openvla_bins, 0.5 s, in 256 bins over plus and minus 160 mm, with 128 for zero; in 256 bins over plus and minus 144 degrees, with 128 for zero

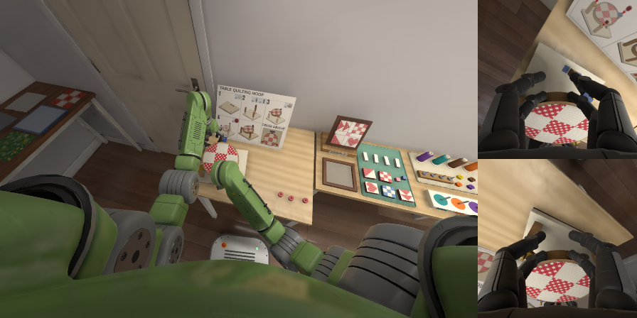R -48 100 740, -3 22 98, -93 34 -10, 35, tips 19 -25 147, 18 26 147, -18 26 147, -18 -26 146. L -132 -96 812, 6 44 90, 93 -35 10, 37, tips 18 26 146, 18 -26 147, -18 -25 146, -18 25 147. Base. Camera 1649, 0 -51 -86

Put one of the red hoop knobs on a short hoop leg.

132 128 109 128 128 128 69 128 128 128 128 128 128 128 128 128 128 128 128 125 110 116 128 128 128 74 128 128 128 128 128 128 128 126 129 128 130 128 128 128 128
